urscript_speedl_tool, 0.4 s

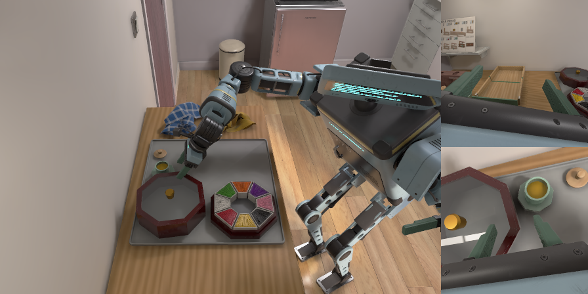R -142 869 843, -52 85 -3, -6 0 100, 68. L 412 582 347, -97 7 -21, -18 30 94, 110. Base. Camera 970, 0 67 74, 100 0 0

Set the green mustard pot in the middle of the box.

speedl(in_tool([0.082, 0.135, 0.084, 0.33, 0.04, -0.53]), a=5) # right
rq_move(98) # right
speedl(in_tool([0.000, 0.000, 0.000, 0.00, 0.00, 0.00]), a=5) # left
rq_move(0) # left
set_base([0.000, 0.000, 0.000])
